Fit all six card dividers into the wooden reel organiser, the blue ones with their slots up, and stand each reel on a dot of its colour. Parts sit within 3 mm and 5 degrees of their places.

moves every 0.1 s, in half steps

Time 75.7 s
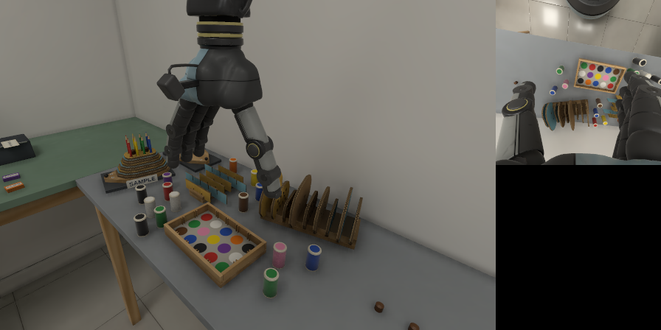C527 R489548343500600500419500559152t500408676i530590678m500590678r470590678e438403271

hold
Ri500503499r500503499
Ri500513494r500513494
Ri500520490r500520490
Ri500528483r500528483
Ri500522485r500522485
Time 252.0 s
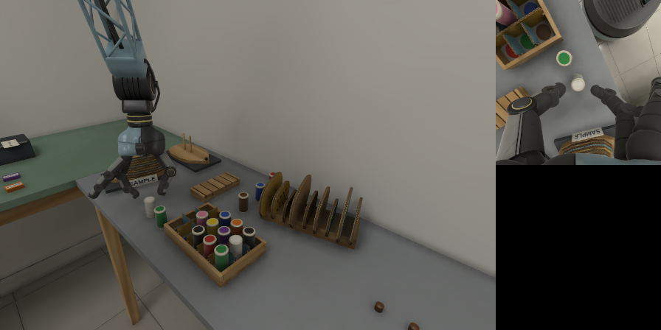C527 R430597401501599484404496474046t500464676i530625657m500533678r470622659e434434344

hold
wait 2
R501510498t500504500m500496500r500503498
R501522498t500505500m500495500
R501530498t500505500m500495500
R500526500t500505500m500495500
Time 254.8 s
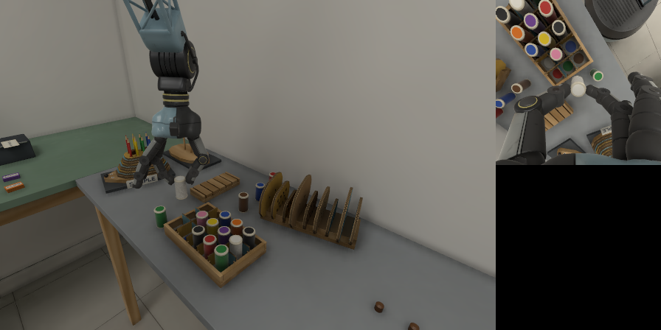C527 R455582394498599484401496486024t500475676i530596676m500522678r470598675e445426330

R595502476500512500500
R581504478500510500500
R562506484501510498500
R539508488
R523510494
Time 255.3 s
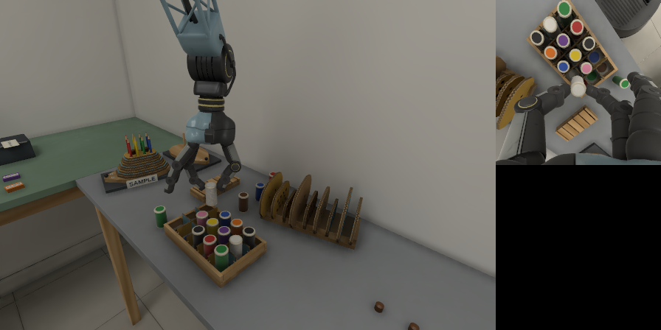C527 R476584388497599484400496496024t500475676i530595676m500522678r470598675e454429326

R511506496
R504502500
hold
hold
hold
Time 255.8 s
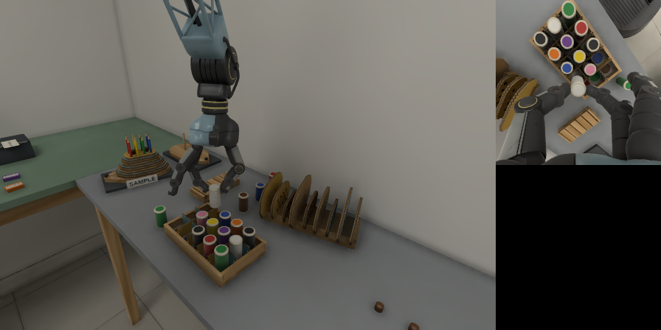C527 R478585388497599484400496496024t500475676i530595676m500522678r470598675e454429326

R498514499
R498530499
R498548499499500497500
R500554500
R498552499
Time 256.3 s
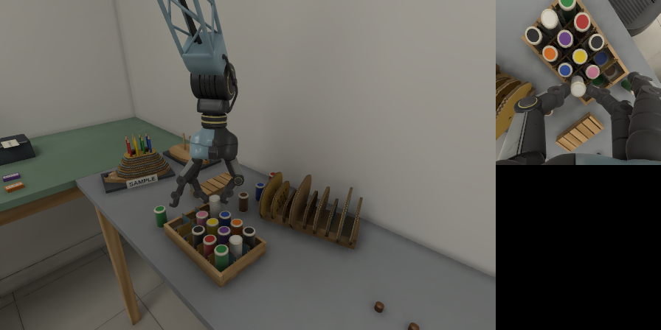C527 R478594388498599484400498496024t500475676i530595676m500522678r470598676e456434330

R500546500
R500532500
R500520500
R500508500
hold
hold
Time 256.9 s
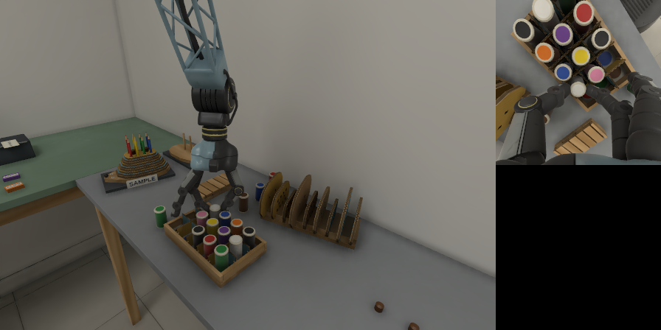C527 R478600388498599484400498496024t500475676i530595676m500522678r470598675e457439333

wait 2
Rt500504499m500494499
Rt500499500m500499500
Rm500501500
Rt500499500
Rt500499500m500501500
Rt500499500m500501500
Rt500495500i500502499m500505500r500502499
Rt500491500i500515492m500509500r500514492
Rt500493500i500517491r500516490
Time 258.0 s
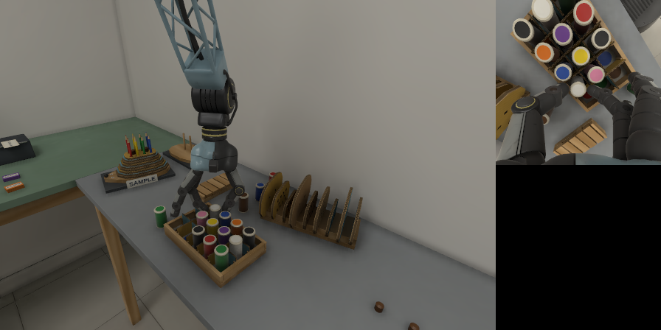C527 R478600388498599484400498496036t500469676i530599674m500528678r470601674e457439333

Ri500516490r500515490
Rt500498500i500515489r500513490
Ri500513490r500511491
R500490500r500509493
R502474501i500505496
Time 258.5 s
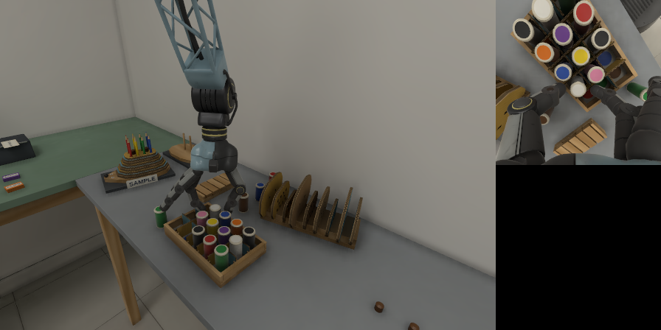C527 R478600388498599484400498496045t500465676i530623659m500533678r470622659e457438333

R504468504502508501500
R510476507506522501500
R512490508509534500500e498490490
R512496508512538499500e497490492
R510498512512538499500
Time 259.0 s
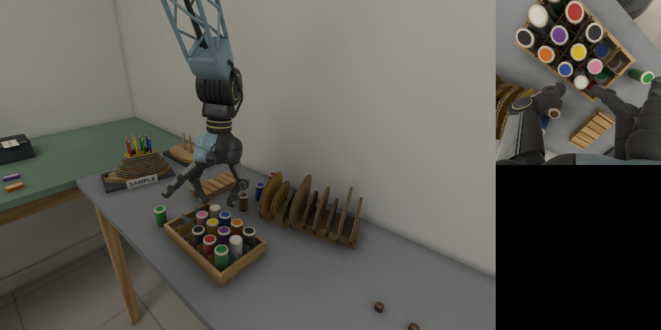C527 R480595390496599490401497516045t500464676i530624657m500533678r470625657e457435330

R513496511512538499500
R514498512511538496500
R512498513511538496500
R509498513511538496500
R513498511511538496500
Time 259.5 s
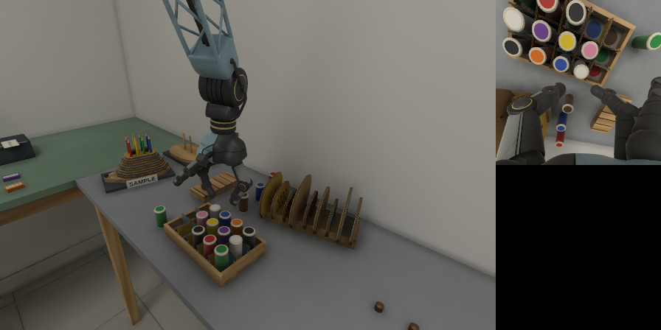C527 R482595393496600500411497545045t500464676i530624657m500533678r470625657e455433329

R513498513510538494500
R514498516510538494500
R513500518509538491500
R514500516509538491500
R512498517509538491500
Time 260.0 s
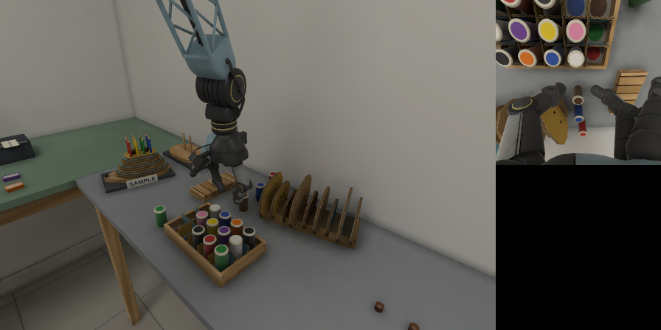C527 R486595398504600509433496574046t500464676i530624657m500533678r470625657e449432333

R513498518506538492500
R513498518506538492500
R513500518505538489500
R513500518505538489500
R513500520505538489500
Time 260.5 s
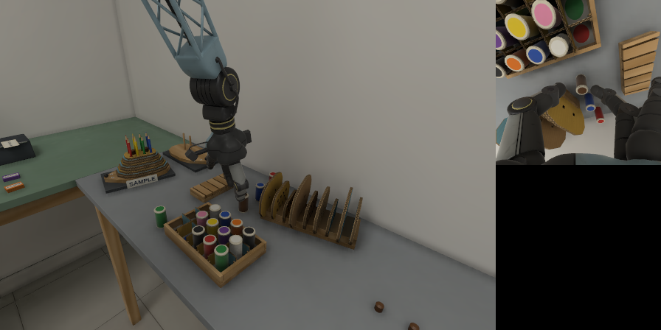C527 R490594402515598511462496592046t500464676i530624657m500533678r470625657e438432340

R514500521504538488500
R514500521504536488500
R517500524502534487500
R526500529501532489500e439536550
R535502542500524491500
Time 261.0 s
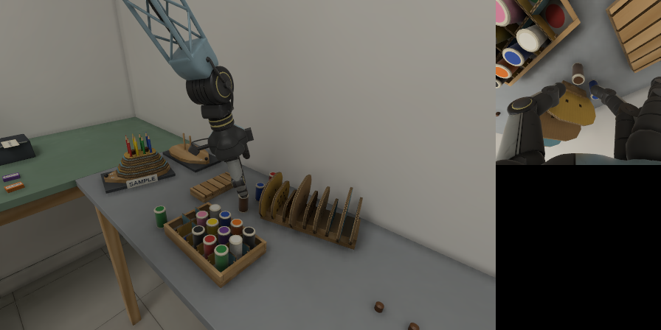C527 R495594408527596507492495600046t500464676i530624657m500533678r470625657e424438352

R547504557
R555506561
R550506552
R532510538
R518512522
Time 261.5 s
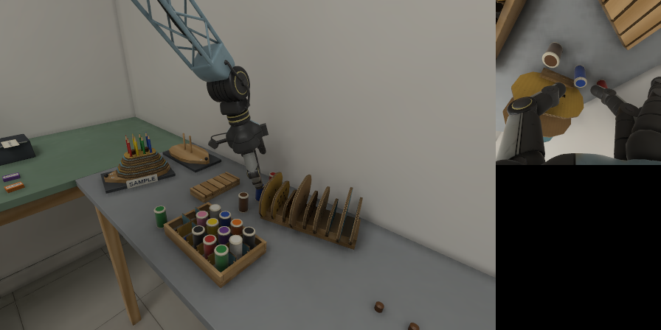C527 R506596421529596505497496600046t500464676i530624657m500533678r470625657e427449358

R509512509
R504506502
hold
hold
hold
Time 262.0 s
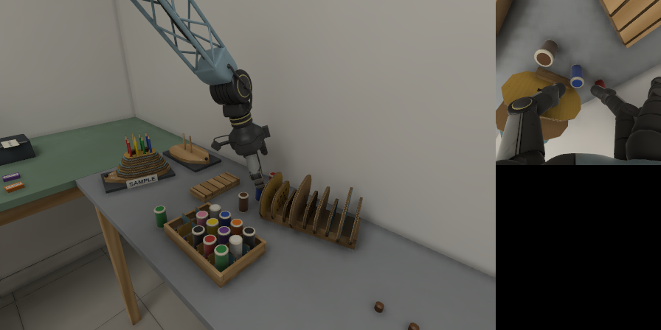C527 R507598422529595505497495600046t500464676i530624657m500533678r470625657e428451359

hold
R501510498t500504500m500496500
R502522496t500505500m500495500
R504530497t500505500m500495500
R504528497t500505500m500495500
R501520498t500505500m500495500
